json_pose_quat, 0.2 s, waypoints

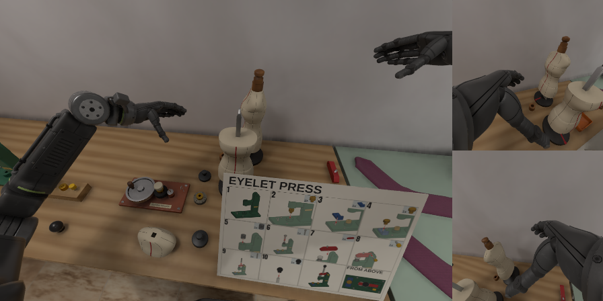R 563 -299 443, 11 80 -59, 99 -14 0, 81, tips 13 -22 96, 18 101 97, 4 102 98, -11 102 95, -24 98 78. L 534 177 268, -8 -74 -66, -99 13 -3, 81, tips 13 23 96, 18 -102 97, 4 -102 98, -10 -103 94, -23 -98 78. Base. Camera 134 6 600, 69 5 -73, 8 -100 0
{"right": {"position": [0.563, -0.299, 0.443], "rotation": [0.298, -0.672, -0.585, -0.343], "gripper": 0.081, "thumb": [0.013, -0.022, 0.096], "index": [0.018, 0.101, 0.097], "middle": [0.004, 0.102, 0.098], "ring": [-0.011, 0.102, 0.095], "little": [-0.024, 0.098, 0.078]}, "left": {"position": [0.534, 0.177, 0.268], "rotation": [0.301, 0.597, -0.690, 0.279], "gripper": 0.081, "thumb": [0.013, 0.023, 0.096], "index": [0.018, -0.102, 0.097], "middle": [0.004, -0.102, 0.098], "ring": [-0.010, -0.103, 0.094], "little": [-0.023, -0.098, 0.078]}, "base": [0.000, 0.000, 0.000]}

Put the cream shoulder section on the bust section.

{"right": {"index": [0.018, 0.102, 0.097], "little": [-0.024, 0.099, 0.078]}, "left": {"position": [0.496, 0.210, 0.221], "rotation": [0.307, 0.592, -0.692, 0.275], "index": [0.018, -0.102, 0.096], "ring": [-0.011, -0.103, 0.094], "little": [-0.024, -0.099, 0.077]}}
